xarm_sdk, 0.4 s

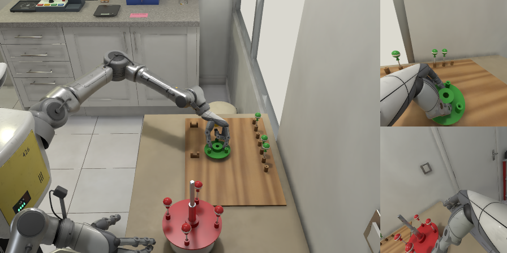R 510 -120 258, 43 73 -53, 85 -52 -2, 104, tips 9 -10 133, 25 112 135, 7 113 135, -11 113 131. L 649 470 43, 10 -61 -79, -99 -17 0, 23, tips 14 -22 134, 17 -75 135, 7 -47 74, -11 -44 66. Base. Camera 752 -586 986, -16 76 -62, 98 20 0
right.set_servo_cartesian([509.5, -120.2, 257.8, -178.1, -57.9, 56.9])
right.set_gripper_position(850)
right.move_thumb(8.8, -10.0, 133.1)
right.move_index(24.9, 112.2, 134.9)
right.move_middle(6.5, 112.7, 135.3)
right.move_ring(-11.4, 113.1, 131.3)
left.set_servo_cartesian([648.6, 469.9, 43.1, 179.6, -38.1, -80.1])
left.set_gripper_position(186)
left.move_thumb(14.0, -22.5, 133.9)
left.move_index(16.6, -75.5, 135.4)
left.move_middle(6.7, -47.3, 74.2)
left.move_ring(-10.7, -43.6, 65.9)
base.move(0.0, 0.0, 0.0)

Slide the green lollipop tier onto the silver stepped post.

right.set_servo_cartesian([509.3, -120.2, 257.9, -178.1, -58.0, 57.0])
left.set_servo_cartesian([646.5, 432.4, 108.5, 179.5, -38.2, -81.8])
left.set_gripper_position(65)
left.move_thumb(13.9, -32.3, 132.0)
left.move_index(17.7, -65.4, 133.4)
left.move_middle(6.8, -47.3, 69.3)
left.move_ring(-10.7, -44.8, 62.0)
base.move(0.0, 0.1, 0.0)
